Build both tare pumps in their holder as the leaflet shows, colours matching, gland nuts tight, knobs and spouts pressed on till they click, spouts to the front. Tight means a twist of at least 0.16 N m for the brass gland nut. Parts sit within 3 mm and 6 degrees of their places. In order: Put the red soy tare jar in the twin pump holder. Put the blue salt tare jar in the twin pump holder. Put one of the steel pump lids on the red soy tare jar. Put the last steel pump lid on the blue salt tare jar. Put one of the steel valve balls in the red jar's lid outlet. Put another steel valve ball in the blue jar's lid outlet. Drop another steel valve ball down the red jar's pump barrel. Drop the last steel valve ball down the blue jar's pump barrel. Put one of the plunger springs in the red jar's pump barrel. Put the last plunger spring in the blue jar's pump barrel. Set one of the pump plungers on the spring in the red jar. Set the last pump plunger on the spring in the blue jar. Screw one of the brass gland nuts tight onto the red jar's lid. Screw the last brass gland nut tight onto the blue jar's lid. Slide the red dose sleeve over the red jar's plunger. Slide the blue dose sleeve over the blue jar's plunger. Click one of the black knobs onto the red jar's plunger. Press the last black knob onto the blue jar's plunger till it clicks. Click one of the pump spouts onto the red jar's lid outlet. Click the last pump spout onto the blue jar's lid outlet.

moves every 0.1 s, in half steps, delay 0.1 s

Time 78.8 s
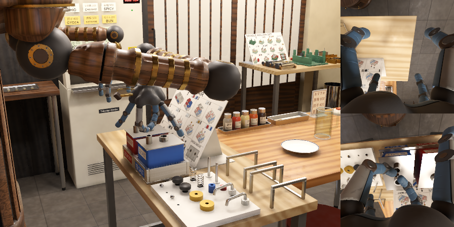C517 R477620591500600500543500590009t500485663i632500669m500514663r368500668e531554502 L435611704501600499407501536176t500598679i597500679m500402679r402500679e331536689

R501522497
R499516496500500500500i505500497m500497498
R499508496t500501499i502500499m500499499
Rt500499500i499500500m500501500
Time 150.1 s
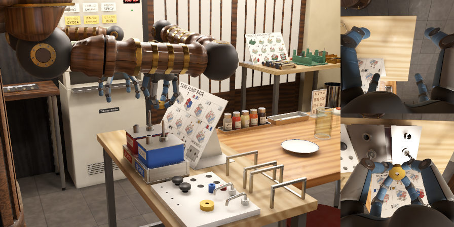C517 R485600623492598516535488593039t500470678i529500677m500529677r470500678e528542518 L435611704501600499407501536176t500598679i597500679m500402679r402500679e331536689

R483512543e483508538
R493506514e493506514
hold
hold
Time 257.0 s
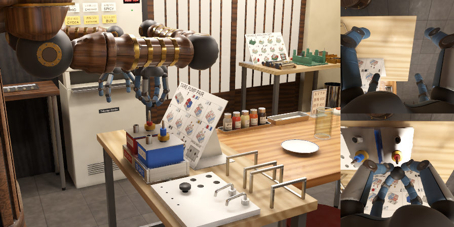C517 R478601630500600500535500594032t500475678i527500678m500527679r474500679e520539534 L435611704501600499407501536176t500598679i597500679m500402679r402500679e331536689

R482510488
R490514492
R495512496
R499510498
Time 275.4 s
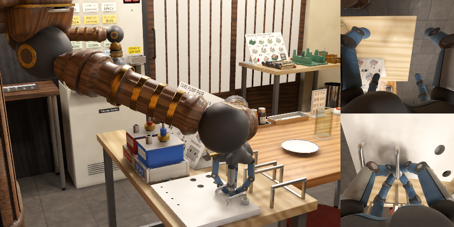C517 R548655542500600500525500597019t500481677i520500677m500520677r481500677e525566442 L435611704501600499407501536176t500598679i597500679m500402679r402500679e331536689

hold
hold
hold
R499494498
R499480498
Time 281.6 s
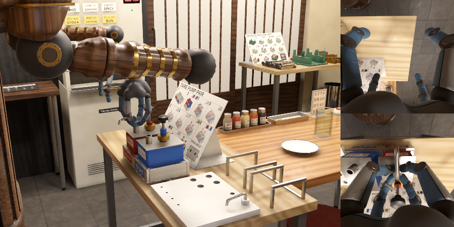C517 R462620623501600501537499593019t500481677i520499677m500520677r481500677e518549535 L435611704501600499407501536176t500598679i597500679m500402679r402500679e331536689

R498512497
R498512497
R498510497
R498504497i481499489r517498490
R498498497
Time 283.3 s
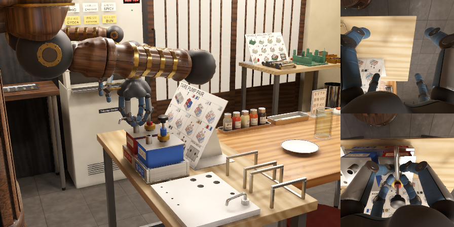C517 R462620623500600500537499593025t500478677i522500677m500523678r478500678e518550535 L435611704501600499407501536176t500598679i597500679m500402679r402500679e331536689

Rt500493501i506500501m500507500r493500500
Ri505500501m500505501r494500501
Rt500497501i503500501
R499494498i502500501m500501501
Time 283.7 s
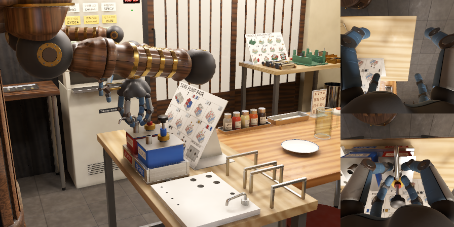C517 R462620623500600500537499593038t500471678i528500678m500529678r471500678e518550535 L435611704501600499407501536176t500598679i597500679m500402679r402500679e331536689

R499466498r499500501e500478507
R499434496t500498501i502500501m500501501r498500501e503460508
R501410494m500501500e503452508
R505402489t500499500e506454501
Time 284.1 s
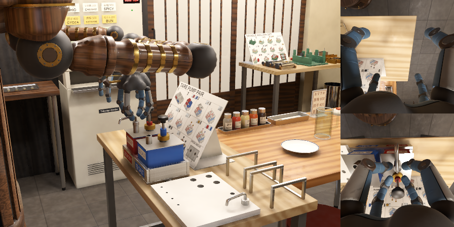C517 R462607622501600501537499593041t500470679i530500679m500530679r470500679e519542535 L435611704501600499407501536176t500598679i597500679m500402679r402500679e331536689

R524414472e517460479
R547436449e531470450
R564462430e538486428
R573480422e539496418
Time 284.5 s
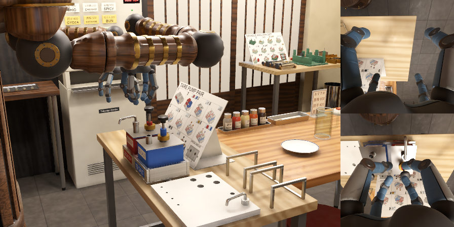C517 R471593613501600501537499593041t500470679i530500679m500530679r469500679e526536524 L435611704501600499407502536176t500598679i597500679m500402679r402500679e331536689

R573496419e535504413
R573504419e533510405
R573510422498498501500e526508407
R573518422
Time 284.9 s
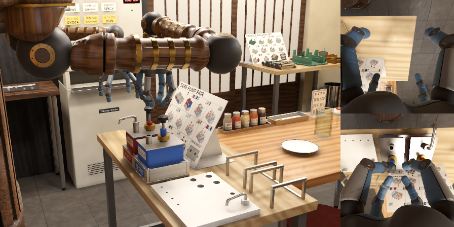C517 R488593596500600501536499593041t500470679i530500679m500530679r469500679e533537502 L435611704501600499407501536176t500598679i597500679m500402679r402500679e331536689

R573522422
R573524422
R571530423e506514406
R569532424
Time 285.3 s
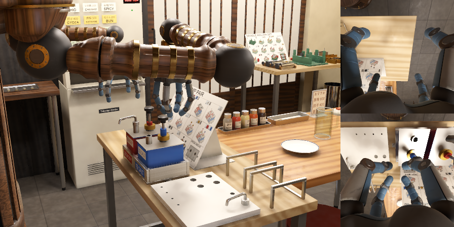C517 R504599579500600501536499593041t500470679i530500679m500530679r469500679e536541480 L435611704501600499407501536176t500598679i597500679m500402679r402500679e331536689

R569534424
R568536425499498498500
R566540426e489518416
R566542426e486514422
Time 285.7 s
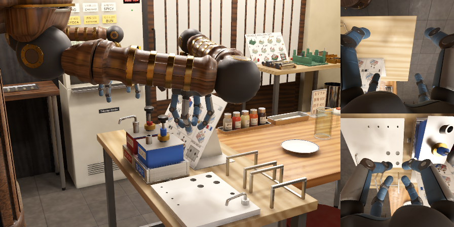C517 R519608563500600501535500594041t500470679i530500679m500530679r469500679e534546460 L435611704501600499407502536176t500598679i597500679m500402679r402500679e331536689

R567544428e483518425
R565548429e480522431
R564550430e479520437
R564552430e478520442
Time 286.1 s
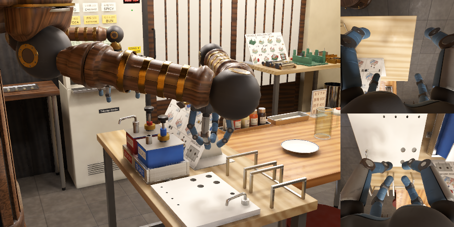C517 R534618548500600500535500594041t500470679i530500679m500530679r469500679e530550444 L435611704501600499407502536176t500598679i597500679m500402679r402500679e331536689

R564554430e477522448
R560556432500498500500e476522451
R559560434e478522460
R558558436e478522464
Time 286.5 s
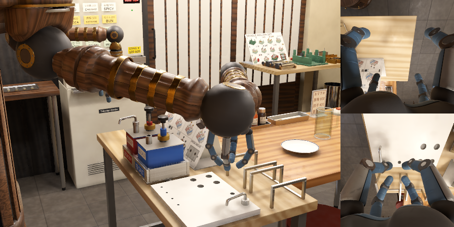C517 R548631534499600500534500594041t500470679i530500679m500530679r469500679e525555432 L435611704501600499407501536176t500598679i597500679m500402679r402500679e331536689

R548552446e482520474
R535540459e488514482
R520522477
hold
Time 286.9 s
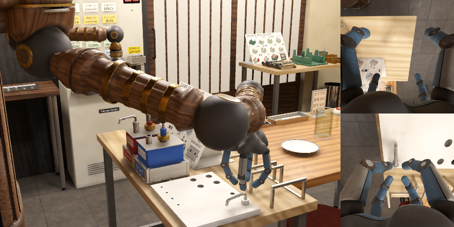C517 R556640525499600500534500594041t500470679i530500679m500530679r469500679e521558427 L435611704501600499407501536176t500598679i597500679m500402679r402500679e331536689

hold
hold
R497524499
R499548498500502500500
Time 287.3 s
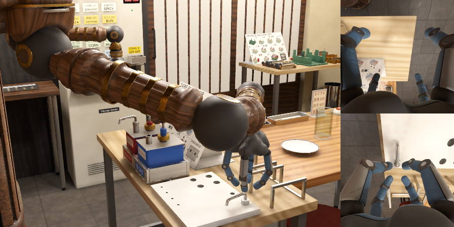C517 R556642525500600500534500594041t500470679i530500679m500530679r469500679e521560427 L435611704501600499407501536176t500598679i597500679m500402679r402500679e331536689

R499556498
R501550497501502497500
R497540499
R499524498500502500500e500508507
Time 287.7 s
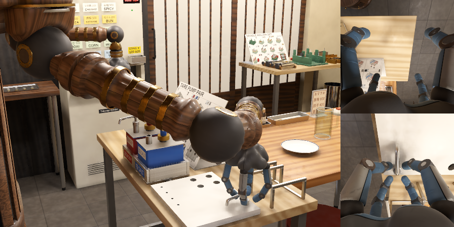C517 R556654525500600500535500594041t500470679i530500679m500530679r469500679e520566429 L435611704501600499407501536176t500598679i597500679m500402679r402500679e331536689

R499510498
hold
hold
Rt500502500i497500500m500498500r503500500
Rt500508500i491500500m500492500r509500500
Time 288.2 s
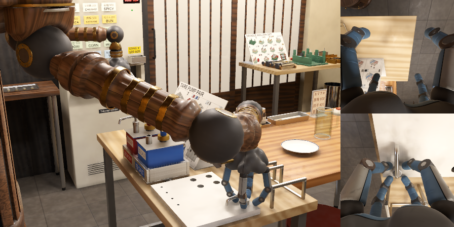C517 R556655525500600500536500593040t500470679i530500679m500530679r470500679e520566429 L435611704501600499407501536176t500598679i597500679m500402679r402500679e331536689

Rt500512500i488500500m500488500r512500500
Rt500512500i489500500m500488500r512500500
Rt500503499i495500498m500495498r505500498
Rt500506495i488500493m500490493r511500493
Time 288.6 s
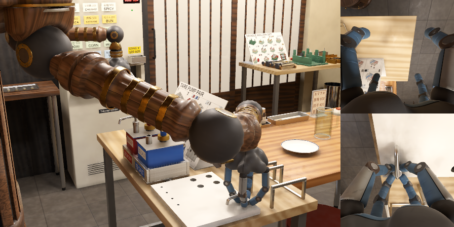C517 R556654525500600500536500593021t500480680i521500680m500521680r479500680e520566429 L435611704501600499407501536176t500598679i597500679m500402679r402500679e331536689

Rt500512491i480500487m500481487r519500487
Rt500514491i478500486m500480487r521500486
Ri479500487m500481489r521500488
Rr520500488
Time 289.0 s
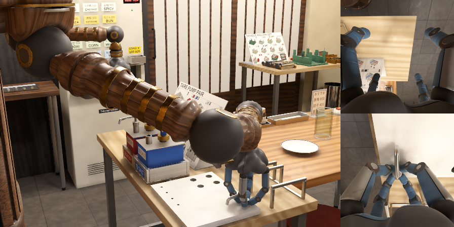C517 R556655525500600500536500593019t500481677i519500678m500519677r480500677e520566429 L435611704501600499407501536176t500598679i597500679m500402679r402500679e331536689

Rt500513493
hold
R499494498
R499480498
R499464498
R492444503503500501500
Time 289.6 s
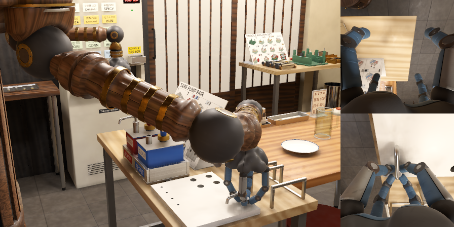C517 R556652525500600500536500593019t500480677i519500678m500519677r480500677e520564429 L435611704501600499407501536176t500598679i597500679m500402679r402500679e331536689

R483428511e509470496
R467420522504500502500e511470502
R453420537505500504500e514472510
R444424543505500504500e515476514
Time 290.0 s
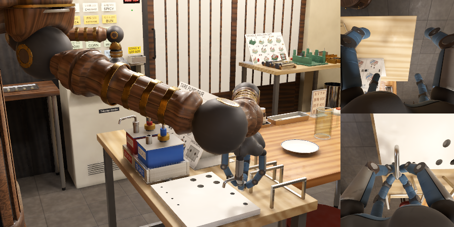C517 R551637529499600503536498593019t500480677i519500678m500519677r480500677e522558428 L435611704501600499407501536176t500598679i597500679m500402679r402500679e331536689

R438430547505498504500e517482525
R435432551507498503500e517484529
R434436552507500503500e518486534
R432442553505500504500e520488540
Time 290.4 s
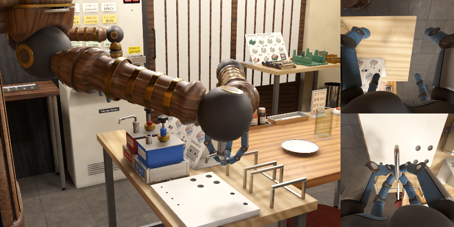C517 R537621541498600507535494593019t500480677i519500678m500519677r480500677e526554433 L435611704501600499407501536176t500598679i597500679m500402679r402500679e331536689

R431446554505500504500e520488544
R429448555505500504500e521488549
R426450555506498505500e520490554
R426454558508498504500e519492557
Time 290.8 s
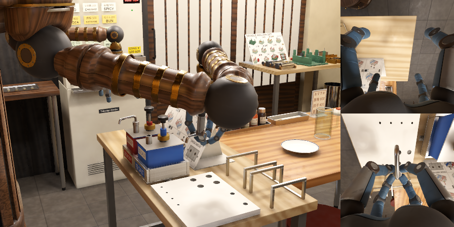C517 R522609553496599510536492593019t500480677i519500678m500519677r480500677e530551444 L435611704501600499407501536176t500598679i597500679m500402679r402500679e331536689

R424458559507500503500
R424462559505500504500i479499487m501482490
R422464560505498504500
R421472561507498503500e513494576
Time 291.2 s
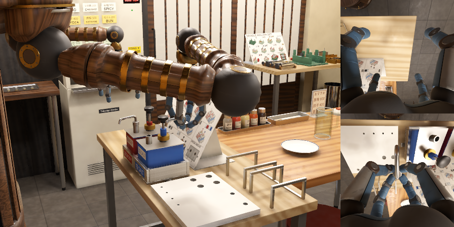C517 R505601567494599514536489593019t500480677i519500678m500519677r480500677e534549459 L435611704501600499407501536176t500598679i597500679m500402679r402500679e331536689

R419480562508500504500e508498579
R419492562508500504500e505502582
R422508560507500503500
R431534554507500503500
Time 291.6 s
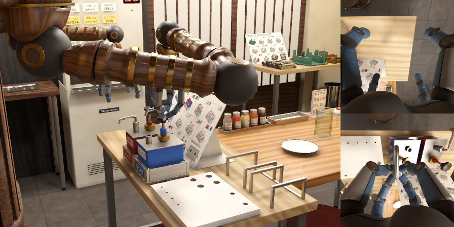C517 R488598581492598518536486592019t500480677i519500678m500519677r480500677e535549477 L435611704501600499407501536176t500598679i597500679m500402679r402500679e331536689

R443558544507500503500
R465566524507498503500
R486558507
R496534498
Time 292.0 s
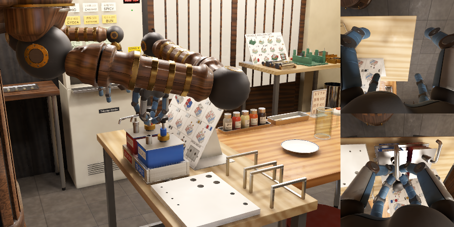C517 R477610590490597521535483592019t500480677i519500678m500519677r480500677e533558484 L435611704501600499407501536176t500598679i597500679m500402679r402500679e331536689

R499512496
hold
hold
R499508498501504502500e499502498
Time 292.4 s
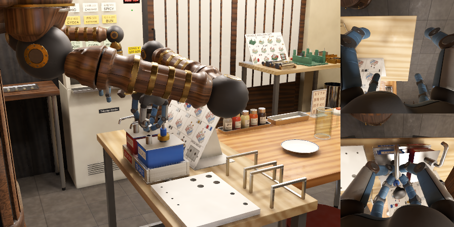C517 R477613590490597522535483592019t500480677i519500678m500519677r480500677e532560483 L435611704501600499407501536176t500598679i597500679m500402679r402500679e331536689

R498518497
R499516496
R499510496502502499500
R499504496
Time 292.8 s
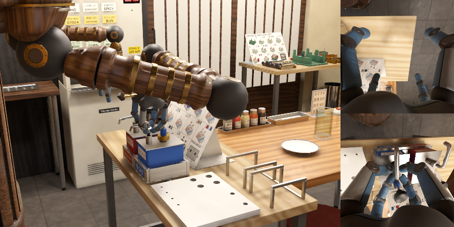C517 R477616590490597523537482591019t500480677i519500678m500519677r480500677e532561482 L435611704501600499407501536176t500598679i597500679m500402679r402500679e331536689

R499500496499500498500
R501500497493500497500
R499500498487500495500
R497498502483500492500
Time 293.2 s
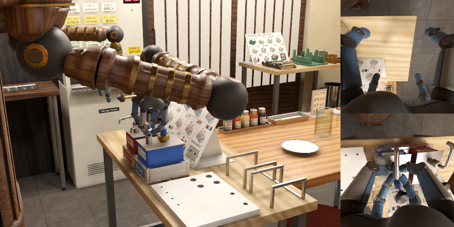C517 R477617589492598520537485591019t500480677i519500678m500519677r480500677e532559486 L435611704501600499407501536176t500598679i597500679m500402679r402500679e331536689

R496500505480500492500
R496502505480500492500i479498487m500483491r520499489
R495502503482500491500
R495502503487500492500
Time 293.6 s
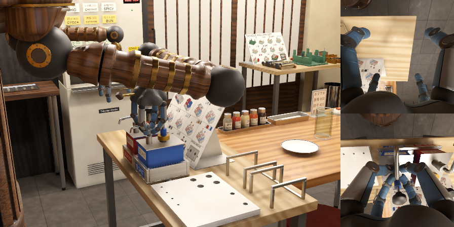C517 R477617590498600505537496593019t500480677i519500678m500519677r480500678e532554499 L435611704501600499407501536176t500598679i597500679m500402679r402500679e331536689

R496504501492500496500
R499502498
hold
hold
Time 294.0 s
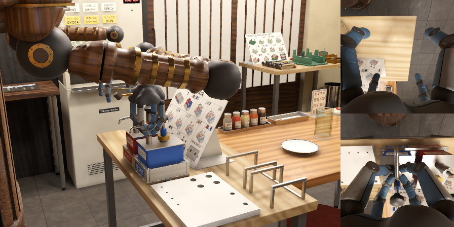C517 R477618591500600500537500593019t500480677i519499678m500519677r480500678e531553502 L435611704501600499407501536176t500598679i597500679m500402679r402500679e331536689

hold
R499506498
R499514498
R498514497e500502500
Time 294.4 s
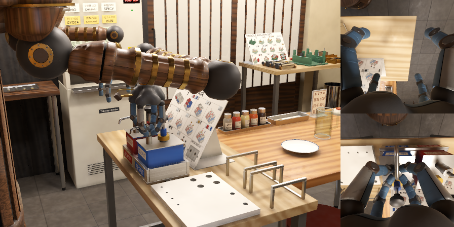C517 R477620591501600500537500593019t500480677i519499678m500519677r480500678e531554502 L435611704501600499407501536176t500598679i597500679m500402679r402500679e331536689

R498510497
R498514497
hold
R498512497i480501488m501481489r521500488
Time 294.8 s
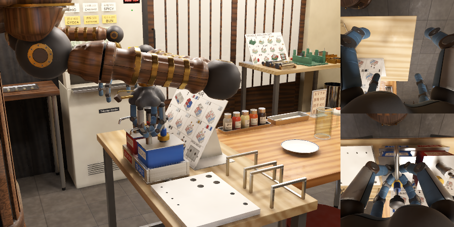C517 R477620591501600500537499593019t500481677i519500677m499519677r480500678e531553502 L435611704501600499407501536176t500598679i597500679m500402679r402500679e331536689

hold
R498506497
R498500497
R498498497
R498496497
hold
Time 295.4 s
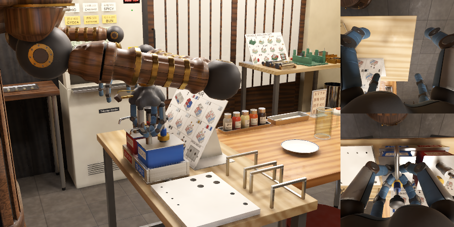C517 R477620591500600500537500593019t500481677i519500677m500519677r480500678e531553502 L435611704501600499407501536176t500598679i597500679m500402679r402500679e331536689

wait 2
Rt500510494i484500491m500485491r516500491
Rt500503498i494500497m500495497r506500497
Rt500499500i501500500m500501500r499500500
Rt500499500i501500500m500501500r499500500
R499498498t500498500i502500500m500501500r499500500
Rt500498500i502500500m500502500r498500500
Rt500494500i506500500m500506500r494500500
Rt500494501i507500501r493500500
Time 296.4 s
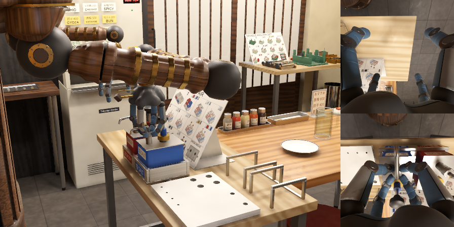C517 R476620591500600500537500593026t500477678i522500678m499523678r477500678e531553502 L435611704501600499407501536176t500598679i597500679m500402679r402500679e331536689

Rt500495501i506500501m501505501
Rt500497501i504500501m501503501
R498496497
R498476497m500502500
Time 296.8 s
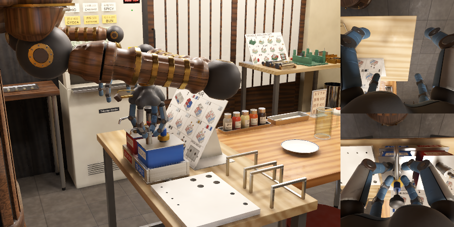C517 R476620591500600500537500593037t500471679i529500679m500528679r471500678e531553502 L435611704501600499407501536176t500598679i597500679m500402679r402500679e331536689

R501452497
R501430497m500501500e506460508
R494420499t500497500i503500500m500503500r497500500e505454514
R477426508t500491500i509500500m500508500r492500500e496460534
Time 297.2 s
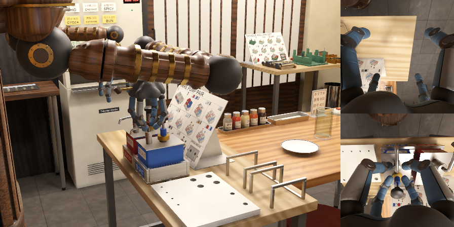C517 R477608591501600501537499593039t500470679i529500679m500530678r470500678e532545503 L435611704501600499407501536176t500598679i597500679m500402679r402500679e331536689

R457436519t500487500i514500500m500513500r487500500e490466550
R448440523t500484500i517500500m500517500r483500500e484466562
R446440524t500483500i518500500m500518500r482500500e483460560
R448438523t500483500i518500500m500519500r481500500e484430554
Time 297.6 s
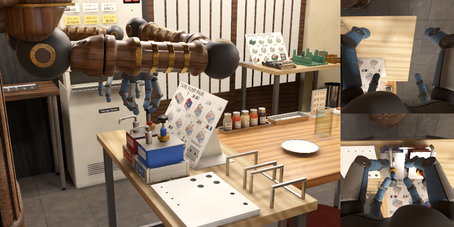C517 R468594595501600500537499593070t500454679i545500679m500544678r455500678e529537515 L435611704501600499407501536176t500598679i597500679m500402679r402500679e331536689

R451442521t500483500i519500500m500519500r481500500e482424548
R459452518t500483500i519500500m500519500r481500500e482452541
R470464513t500482500i519500500m500518500r482500500e484474533
R485480506t500482500i518500500m500518500r482500500e491490518
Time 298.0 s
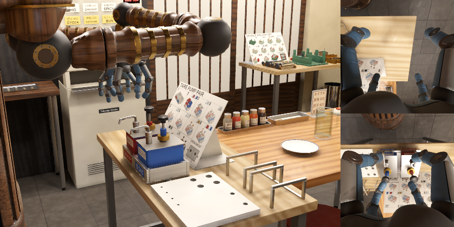C517 R458582600501600500537499593115t500432679i567500679m500567679r433500679e526524524 L435611704501600499407501536176t500598679i597500679m500402679r402500679e331536689

Rt500482500i518500500m500518500r482500500
Rt500483500i518500500m500518500r482500500
Rt500483500i518500500m500518500r482500500
Rt500483500i518500500m500518500r482500500
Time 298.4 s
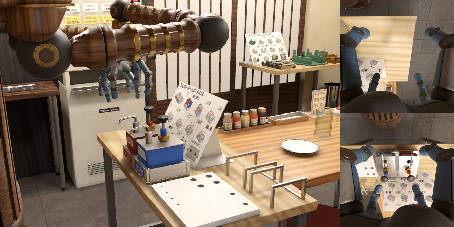C517 R457581601501600500537500593161t500409679i590500680m500590679r410500679e526524524 L435611704501600499407501536176t500598679i597500679m500402679r402500679e331536689

Rt500485500i517500500m500517500r483500500
hold
Rt500495500
hold
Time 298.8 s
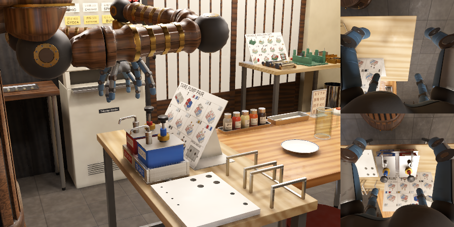C517 R457581601501600500537500593195t500391679i610500679m500610679r390500679e526524524 L435611704501600499407501536176t500598679i597500679m500402679r402500679e331536689

hold
hold
hold
hold
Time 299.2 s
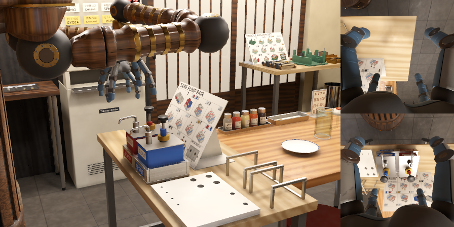C517 R457581601500600500537500593195t500390679i610500680m500610679r390500679e526524524 L435611704501600499407501536176t500598679i597500679m500402679r402500679e331536689

hold
hold
hold
hold
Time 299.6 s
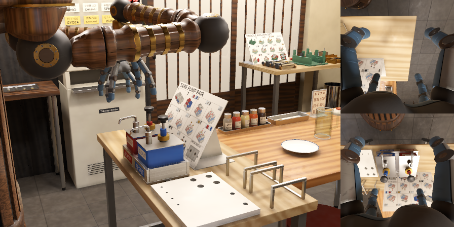C517 R457581601500600500537500593195t500390679i610500680m500610679r390500679e526524524 L435611704501600499407501536176t500598679i597500679m500402679r402500679e331536689

hold
hold
hold
hold
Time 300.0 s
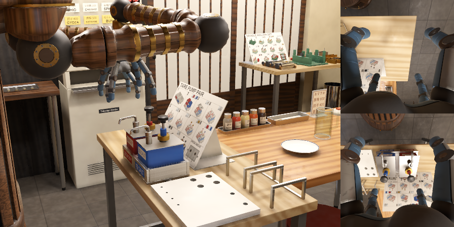C517 R457581601500600500537500593195t500390679i610500680m500610679r390500679e526524524 L435611704501600499407501536176t500598679i597500679m500402679r402500679e331536689

done
